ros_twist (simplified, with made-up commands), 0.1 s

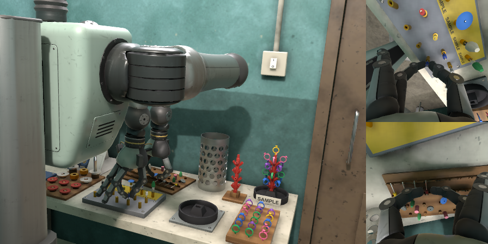R 516 -25 31, 1 5 -100, 17 98 5, 12, tips 0 -16 129, 23 100 131, 0 14 131, -23 102 129. L 312 -39 55, -8 5 -100, 82 -57 -10, 2, tips 0 11 145, 23 -85 143, 0 -9 146, -23 -82 144. Base. Camera -531 -540 500, 91 36 -22, 38 -92 5

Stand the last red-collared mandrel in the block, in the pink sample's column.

right_twist: {linear: {x: 0.002, y: -0.001, z: -0.040}, angular: {x: 0.00, y: -0.04, z: -0.04}}
right_gripper: {position: 0.012}
right_thumb: {thumb_x: 0.000, thumb_y: 0.000, thumb_z: 0.000}
right_index: {index_x: 0.000, index_y: 0.000, index_z: 0.000}
right_middle: {middle_x: 0.000, middle_y: 0.000, middle_z: 0.000}
right_ring: {ring_x: 0.000, ring_y: 0.000, ring_z: 0.000}
left_twist: {linear: {x: 0.000, y: 0.000, z: 0.000}, angular: {x: 0.00, y: 0.00, z: 0.00}}
left_gripper: {position: 0.000}
left_thumb: {thumb_x: 0.000, thumb_y: -0.016, thumb_z: -0.012}
left_index: {index_x: 0.000, index_y: 0.000, index_z: 0.000}
left_middle: {middle_x: 0.000, middle_y: 0.015, middle_z: -0.007}
left_ring: {ring_x: 0.000, ring_y: 0.000, ring_z: 0.000}
cmd_vel: {linear: {x: 0.000, y: 0.000}, angular: {z: 0.00}}
